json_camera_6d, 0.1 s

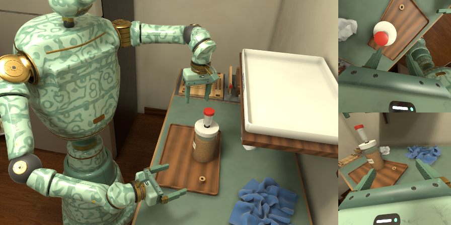R 16 228 983, 86 -17 48, 48 56 -68, 110. L 104 -53 1076, -3 80 60, -97 13 -22, 66. Base. Camera 1761, 4 -80 -60
{"right": {"position": [0.016, 0.228, 0.983], "rotation": [0.153, -0.814, -0.560, 0.484, 0.556, -0.676], "gripper": 0.110}, "left": {"position": [0.104, -0.053, 1.076], "rotation": [0.251, 0.583, -0.773, -0.967, 0.127, -0.219], "gripper": 0.066}, "base": [0.000, 0.000, 0.000]}

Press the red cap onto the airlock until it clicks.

{"right": {"position": [0.016, 0.228, 0.983], "rotation": [0.153, -0.814, -0.560, 0.483, 0.556, -0.676], "gripper": 0.110}, "left": {"position": [0.063, -0.065, 1.077], "rotation": [0.252, 0.587, -0.769, -0.967, 0.123, -0.223], "gripper": 0.066}, "base": [0.000, 0.000, 0.000]}
